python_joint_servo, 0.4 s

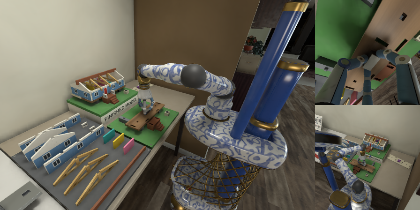R joints -75 67 -81 106 68 79 153, 458 182 67, -6 0 -100, -100 -2 6, 29, tips 0 -7 146, 27 15 146, -26 14 146. Torso joints 512. Base. Camera 52 821 558, 39 -77 -51, -87 -48 7
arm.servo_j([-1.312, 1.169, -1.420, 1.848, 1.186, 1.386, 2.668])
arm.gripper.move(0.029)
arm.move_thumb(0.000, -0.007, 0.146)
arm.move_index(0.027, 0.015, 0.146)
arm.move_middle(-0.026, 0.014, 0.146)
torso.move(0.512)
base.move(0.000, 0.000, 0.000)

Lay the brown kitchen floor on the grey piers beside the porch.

arm.servo_j([-1.309, 1.176, -1.406, 1.849, 1.196, 1.374, 2.667])
arm.gripper.move(0.019)
arm.move_thumb(0.000, -0.005, 0.146)
arm.move_index(0.026, 0.014, 0.146)
arm.move_middle(-0.025, 0.014, 0.146)
